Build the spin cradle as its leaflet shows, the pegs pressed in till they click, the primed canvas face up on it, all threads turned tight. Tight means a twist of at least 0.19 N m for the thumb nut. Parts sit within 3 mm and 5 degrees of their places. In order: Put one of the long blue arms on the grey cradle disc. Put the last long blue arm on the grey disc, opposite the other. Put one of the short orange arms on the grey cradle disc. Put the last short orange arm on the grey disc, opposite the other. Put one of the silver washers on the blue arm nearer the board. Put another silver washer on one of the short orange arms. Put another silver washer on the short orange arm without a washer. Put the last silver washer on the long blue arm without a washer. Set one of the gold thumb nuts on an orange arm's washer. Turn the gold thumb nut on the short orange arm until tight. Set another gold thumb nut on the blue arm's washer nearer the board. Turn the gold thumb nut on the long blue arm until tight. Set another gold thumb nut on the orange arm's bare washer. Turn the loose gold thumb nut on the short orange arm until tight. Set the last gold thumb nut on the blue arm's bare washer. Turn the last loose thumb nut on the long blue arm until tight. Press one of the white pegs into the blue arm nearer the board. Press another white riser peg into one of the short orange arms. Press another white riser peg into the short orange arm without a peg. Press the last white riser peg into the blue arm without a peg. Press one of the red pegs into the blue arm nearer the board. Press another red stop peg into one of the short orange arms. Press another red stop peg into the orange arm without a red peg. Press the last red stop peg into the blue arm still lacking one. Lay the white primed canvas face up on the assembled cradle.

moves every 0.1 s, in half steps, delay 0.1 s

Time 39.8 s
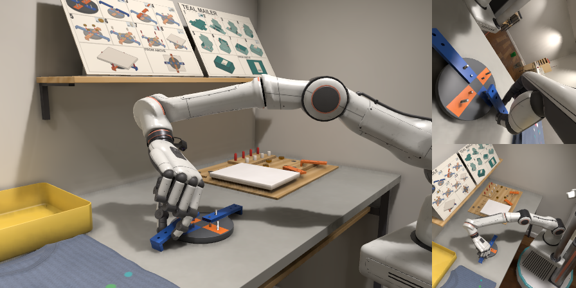C510 R475579433476592469576498435010t520546676i522590677m510564589r485561580l469559573e564509457

R503512501
R502498499
hold
hold
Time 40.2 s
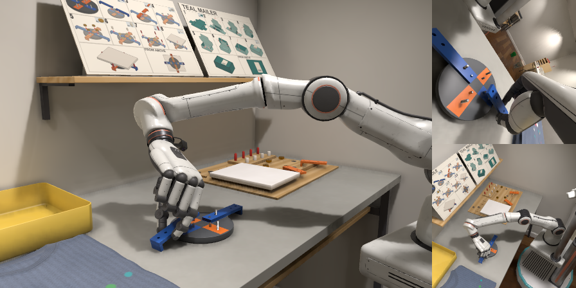C510 R475579433476592469576498435010t520546676i522590677m510564589r485561580l469559573e564509457

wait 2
Rt506540484i508459482
R503494501
R503484501
R503474501
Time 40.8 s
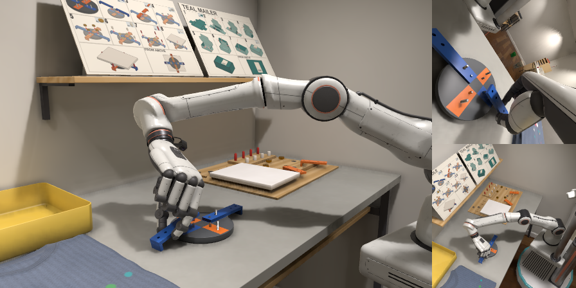C510 R475577433476592469576498435010t520546676i522589677m510564589r485561580l469559573e564509457

R504470500
R504476498
R502486499
R502496499
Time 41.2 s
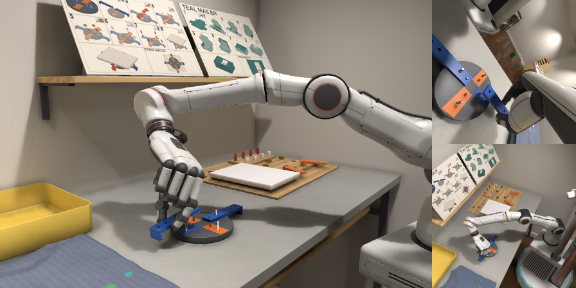C510 R475573434476592469576498435010t520546676i522589677m510564589r485561580l469559573e565507457

hold
hold
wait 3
R505498502495500504500
R507500505490502507500
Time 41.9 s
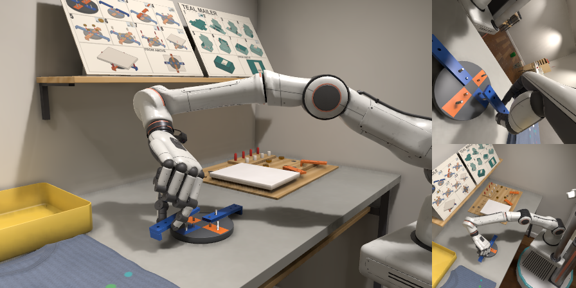C510 R475573433476592469576498435010t520546676i522589677m510564589r485561580l469559573e565507458

R508500507488504508500t507541483
R505498506488504508500
R504498505
hold
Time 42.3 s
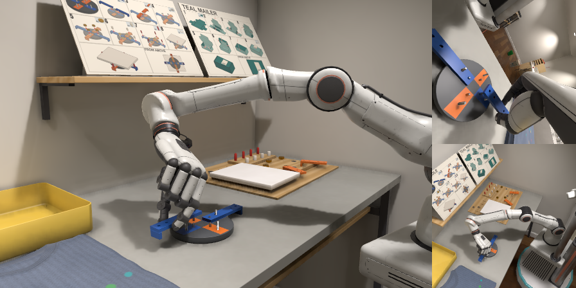C510 R475574434470588462575497434010t522545676i522589677m510564589r485561580l469559573e568503460

hold
hold
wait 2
R504502498502498504500
R503504496503494505500
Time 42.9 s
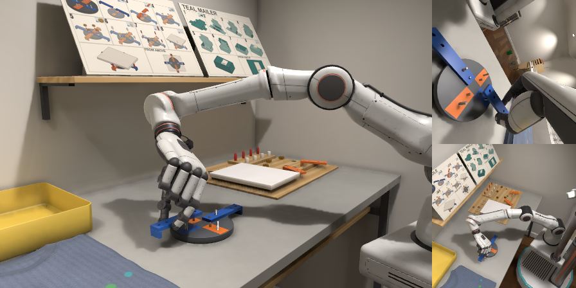C510 R475574435469587462575497434010t522545676i522589677m510564589r485561580l469559573e568502460

R502504495
R502504495
R503504496
R503502496
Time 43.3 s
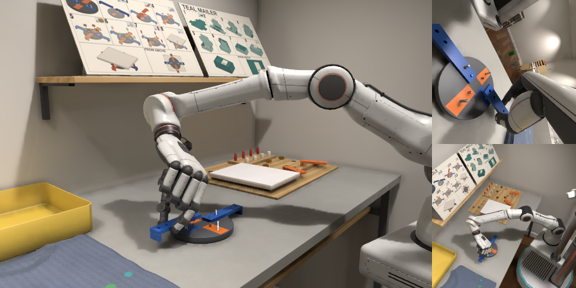C510 R475575434469587462576499435010t522545676i522589677m510564589r485561580l469559573e568502459

R502502499
R502504499
R503504501t504541483
hold
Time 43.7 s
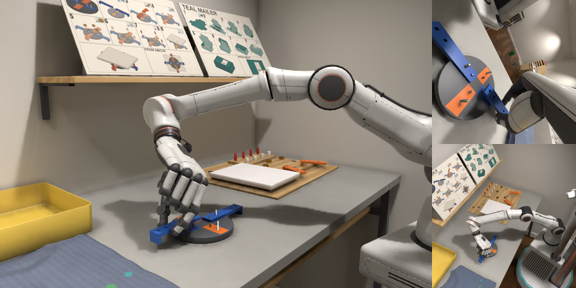C510 R475577433469587462576499435010t522545676i522589677m510564589r485561580l469559573e568503459

hold
hold
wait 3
R502500499
R502504499
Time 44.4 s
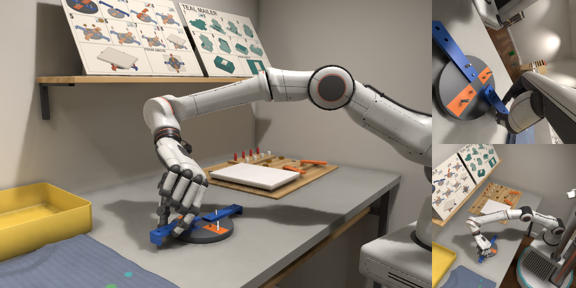C510 R475577433469587462576499435010t521545676i522589677m510564589r485561580l469559573e568503459

R502506499
R504506500
R504506500498500501500
R503506501
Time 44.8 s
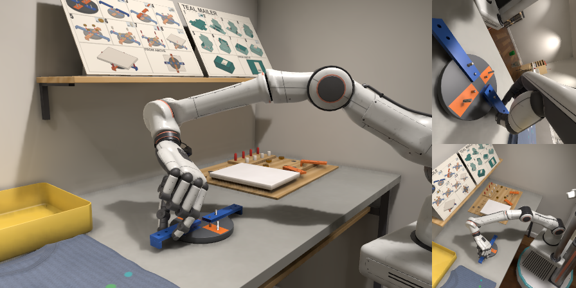C510 R475579433469587461576499435010t521545676i522589677m510564589r485561580l469559573e568503459

R502506499
R502506499
R502506499500502500500
R503506501
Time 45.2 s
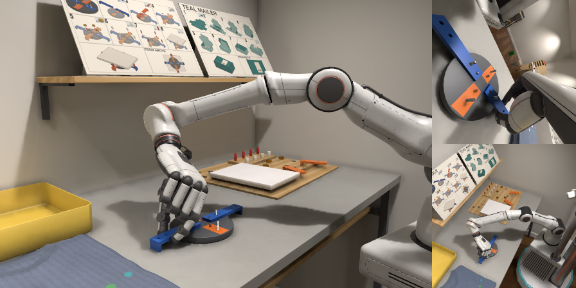C510 R475581433469587461576499435010t521545676i522589677m510564589r485561580l469559573e567504459

R504504500500500500500
hold
hold
R502498499500500500500
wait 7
Rt504529490i505470489
Rt501509498i501491498
Rt500499500i500501500r501500500l499500500
Rt500499500i500501500
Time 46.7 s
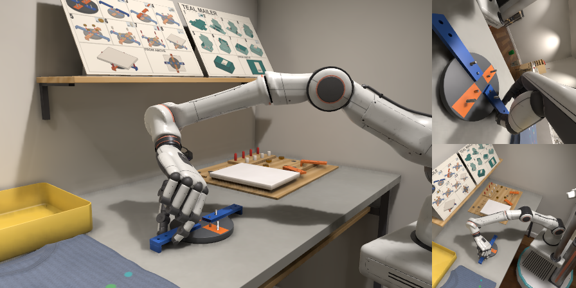C510 R475581433468587461576498435012t521544676i521591678m510564589r486561580l468559573e567503459

R502498499t500499500i500501500
Rt500499500i500501500
Rt500497500i500503500r499500500l501500500
R502500499t501489500i500509500m500497505r499499502l501500502
Rt501491500i500507500m499498510r500497509l502497505
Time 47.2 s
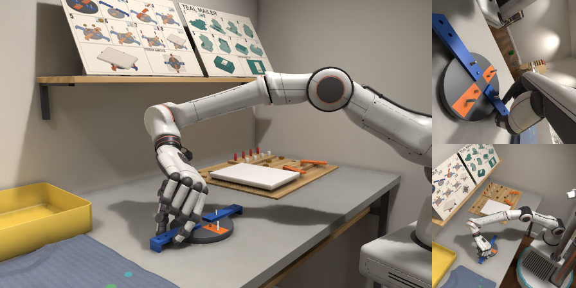C510 R475581433468587461576498435020t521539676i521596678m510563591r486560580l468559573e567504459

R503486501t501495500i500503500m499498510r500497509l502497508
R504470500i500499500m500501509r500496506l501499504
R503462501m500502505r500499504l500500502
R502468499m500500503r500500503l500500502
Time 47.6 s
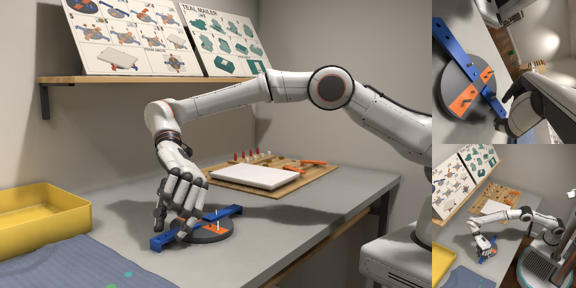C510 R475577433468586461576499435026t521534676i521600678m509561602r486556589l469557580e568503459

R502482499m500500502
Rm500500502r500501502l501500502
Rr500501502l501500502
hold
R502494499t500498500i500502500r500500501l500499502
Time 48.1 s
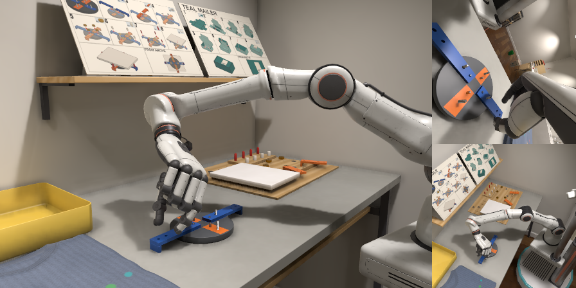C510 R475574433468587461576498435026t521534676i521599678m509562605r486557593l470556583e568502459

R503482501
R507470505i500501500
R522466527502498499500
R539470550501494497500
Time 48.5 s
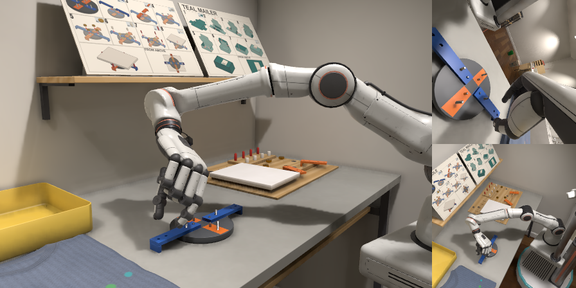C510 R476570435468587461576499435029t521532676i522601678m509562605r486557594l469555584e569501459

R555480573501492497500
R566492591503490496500
R572498599505490496500
R573498598505490496500
